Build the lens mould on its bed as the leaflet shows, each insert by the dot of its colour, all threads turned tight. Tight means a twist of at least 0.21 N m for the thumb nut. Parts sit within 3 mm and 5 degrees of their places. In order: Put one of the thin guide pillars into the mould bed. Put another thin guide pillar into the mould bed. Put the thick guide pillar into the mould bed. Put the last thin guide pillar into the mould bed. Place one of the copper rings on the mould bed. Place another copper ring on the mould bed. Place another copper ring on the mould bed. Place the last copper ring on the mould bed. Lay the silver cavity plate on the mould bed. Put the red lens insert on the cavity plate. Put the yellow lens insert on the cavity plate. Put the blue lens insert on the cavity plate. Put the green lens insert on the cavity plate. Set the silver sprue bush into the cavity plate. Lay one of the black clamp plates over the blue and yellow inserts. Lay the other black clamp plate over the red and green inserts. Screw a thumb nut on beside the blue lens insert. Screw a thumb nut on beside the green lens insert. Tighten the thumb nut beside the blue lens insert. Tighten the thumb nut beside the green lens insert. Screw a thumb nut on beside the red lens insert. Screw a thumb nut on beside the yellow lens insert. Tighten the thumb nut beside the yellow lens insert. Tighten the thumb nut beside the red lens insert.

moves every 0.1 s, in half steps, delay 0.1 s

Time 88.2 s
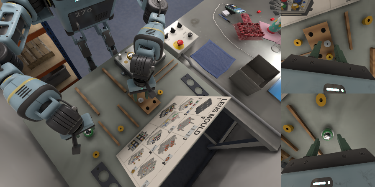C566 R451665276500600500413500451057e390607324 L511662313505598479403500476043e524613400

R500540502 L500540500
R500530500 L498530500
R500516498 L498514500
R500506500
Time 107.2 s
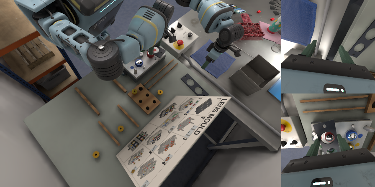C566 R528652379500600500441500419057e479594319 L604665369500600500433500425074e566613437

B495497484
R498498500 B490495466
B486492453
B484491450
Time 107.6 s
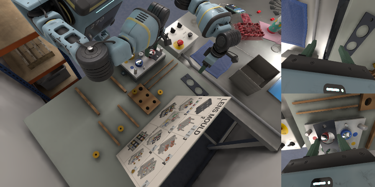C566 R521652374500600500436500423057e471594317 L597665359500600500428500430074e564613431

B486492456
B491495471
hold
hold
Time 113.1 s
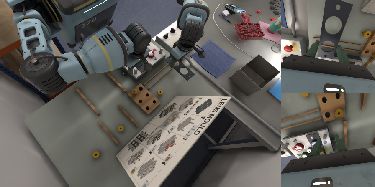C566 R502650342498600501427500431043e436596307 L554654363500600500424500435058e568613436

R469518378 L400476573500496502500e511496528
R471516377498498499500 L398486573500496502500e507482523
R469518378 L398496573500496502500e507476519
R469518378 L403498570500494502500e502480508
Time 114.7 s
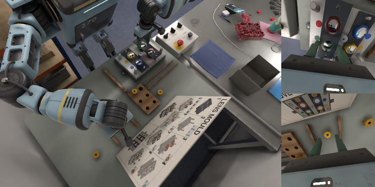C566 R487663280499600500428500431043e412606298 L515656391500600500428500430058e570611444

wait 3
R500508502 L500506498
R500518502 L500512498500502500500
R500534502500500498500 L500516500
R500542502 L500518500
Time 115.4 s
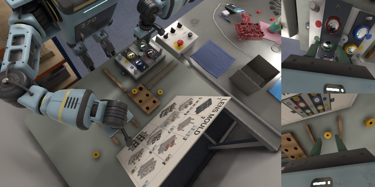C566 R487665280500600500428500431043e412607298 L515658390500600500428500431058e570612444

R500540500 L500522500
R500528500500500500473 L500524500500500500500
R500516500 L499516502
hold
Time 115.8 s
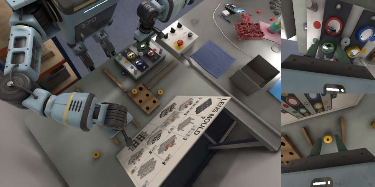C566 R487673280500600500428500431043e412610298 L515663390499600500428500431058e570615444

L500500500
L503500495
L501500498
hold
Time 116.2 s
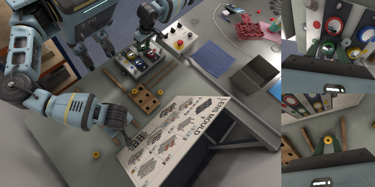C566 R487674280500600500428500431026e412611298 L515663390499600500428500431058e570615444

hold
L498500500500500500510
L498500500500500500508
hold
hold
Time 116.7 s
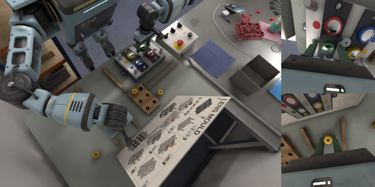C566 R487674280500600500428500431026e412611298 L514663390499600500428500431066e570615444

R500492502 L500494500
R501480504e500484500 L500480500
R502470518 L501464498500500500478
R503468540 L503452495
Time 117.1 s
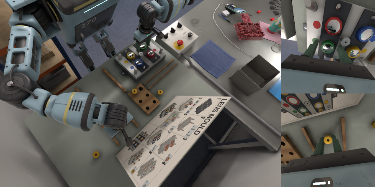C566 R487672280500600500428500431026e412609298 L514661390499600500428500431066e570614444

R503470567 L508458482
R507466591 L513478460
R508466605 L521496433
R509464611 L530504409
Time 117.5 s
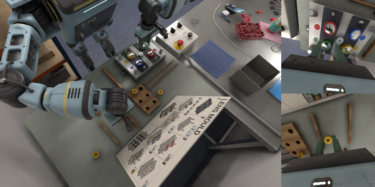C566 R488665294500600499428500431026e411606298 L516653386499600501428500431044e569610441

R509466607e519476504 L535508395e477496446
R508470597 L539508386e468494435
R506476579 L540506382e464496434
R505482556 L538508382498500499500e454498427
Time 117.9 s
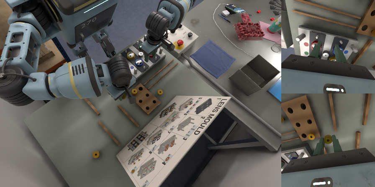C566 R490657317500600499428500431026e414601299 L524654364499600501428500431044e564610429

R502490534 L537510385e448498426
R502492516 L536508391e445494431
R502498508 L534508402
L528508419
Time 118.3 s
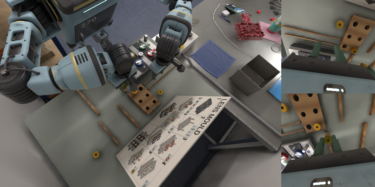C566 R490654326500600500428500431026e417599300 L532656339499600501428500431044e553609413

L520512438
L512522462
L505526485
L503520495
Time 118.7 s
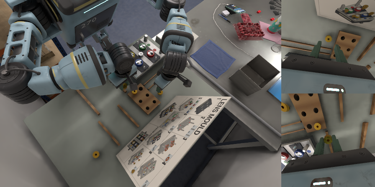C566 R490654326500600500428500431026e418599300 L536659326499600501428500431044e542610403

L502510500500498498500
L500504500
hold
hold
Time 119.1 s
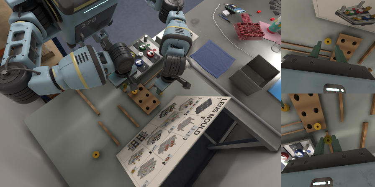C566 R490654326500600500428500431026e418599300 L537662325500600500428500430044e542611402

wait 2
L500508500
L498520500
L499534502
L500542502498502500500
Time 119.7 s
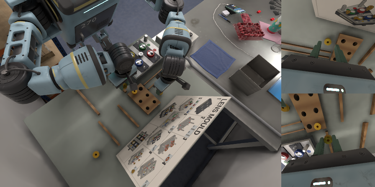C566 R490654326500600500428500431026e418599300 L536664325500600500428500430044e542612402

L500540500
L500530500500500500500
L498514500
hold
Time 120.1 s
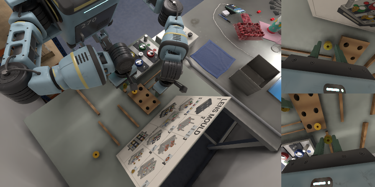C566 R490654326500600500428500431026e418599300 L537672326500600500428500431044e542617403

L500500500
L500500500500500500473
hold
hold
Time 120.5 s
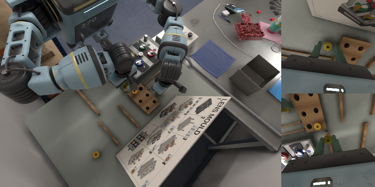C566 R490654326500600500428500431026e418599300 L536672326500600500428500431034e542617403

hold
hold
hold
L500486502
L498472509500498500500e512480509
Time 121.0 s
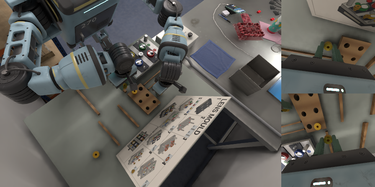C566 R490654326500600500428500431026e418599300 L536672326500600500428500431027e542617403

L488464529500492500500
L479462552500486500500
L472456574500482500500
R500498502500498500500 L464452593500478502500
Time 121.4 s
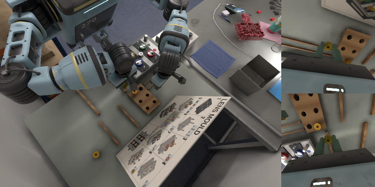C566 R490654326500600500428500431026e418599300 L533664334501600499433500426027e548613408

R509494512500492500500 L460450602500476502500e554480565
R521488528500482500500 L459454604502474501500e545476561
R539480551500468500500 L458460609502472500500
R556472573500454500500 L456468611502472500500
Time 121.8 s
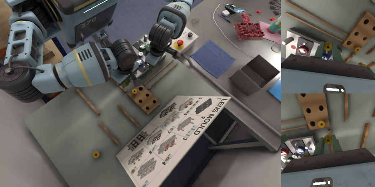C566 R493653330500600500435500424026e420599300 L524654355500600499448499415027e560609422

R568472591498442500500 L457478613502472501500
R574480598498436500500 L457486613500472502500
R568498589500442500500 L457492613500472502500e522492550
R556514573502452500500 L457494607502474501500e518488543
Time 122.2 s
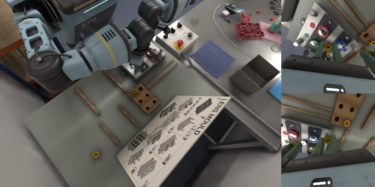C566 R508648350500600499474499404026e440596308 L515650380500600499467499406027e567608434

R535526545500470500500e544508529 L465498586502478500500
R518530523500486498500 L472502566502482500500
R508524506 L483510541
R500516500500498500500 L490520519500496502500
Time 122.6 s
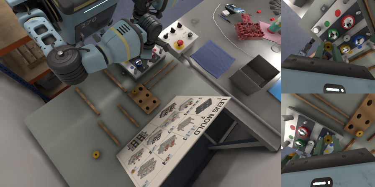C566 R515653358501600500493500400026e450598315 L508650397501600500481500402027e569606441

R500506498 L497518507
L500512502
hold
hold
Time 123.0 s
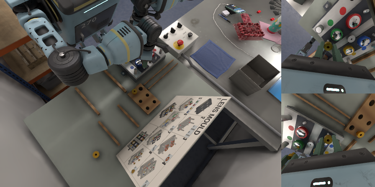C566 R515655358500600500493500400026e451599315 L507654398500600500482500402027e570608442

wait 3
R500504500502500500500 L498504500
R502510500 L498510500
R502514500 L498514500500500498500
R500512500 L500512500
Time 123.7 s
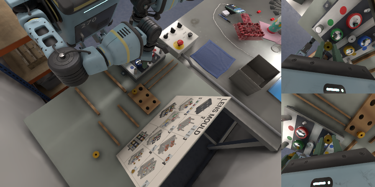C566 R515656358501600500493500400026e451600315 L507655398500600500482500402027e570609442

R500514500 L500512500
R500514500 L500514500
R500510500500500502500 L500510500
hold
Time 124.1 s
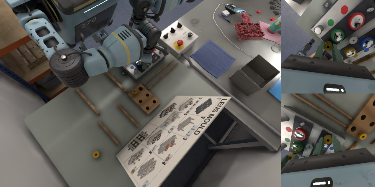C566 R515659358501600501493501400026e451602315 L507658398501600500482500402027e570611442

hold
R500502500500546500500 L500500500500546500500
R500502500500594500500 L500500500500592500500
R500502500500610500500 L500500498502608500500
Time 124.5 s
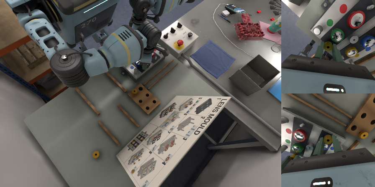C566 R515659358500600501480501402026e451602315 L507658398501600499469500405027e570611442

R500502500500610500500e498488500 L500500498502610500500
R500502500500610500500 L500500498500610502500
R500502500500610500500 L498498499500610502500
R500502500501610498500 L498498499500610500500e502500500
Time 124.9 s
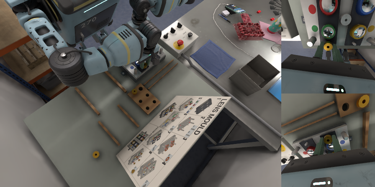C566 R515659358500600500414500448026e451600315 L507658398501600500409501458027e570613442

R502502500501612498500 L498498499500612500500
R502502500500612500500e500490502 L498498499500612502500
R502502500500610500500 L498498499500610502500
R502502500500610500500 L498498499500610500500
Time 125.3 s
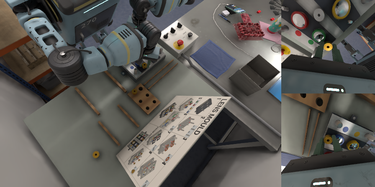C566 R515659358500600500404500529026e451599315 L507658398501600499408501540027e570614442

R502502500500612498500 L498500499500612500500e500498500
R502502500500610498500 L498500499500610502500
R502502500500610498500e499484502 L498500499500610502500
R502502500500612498500 L498500499500612500500
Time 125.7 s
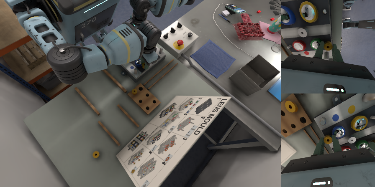C566 R515659358500600500457500590026e451597316 L507658398500600499467501594027e570614442

R502502500500612500500 L498500499500612500500
R502502500500610500500 L498500499502612500500
R502502500500610498500 L498500499502610500500
R502502500500610498500e499486502 L498500499502610501500
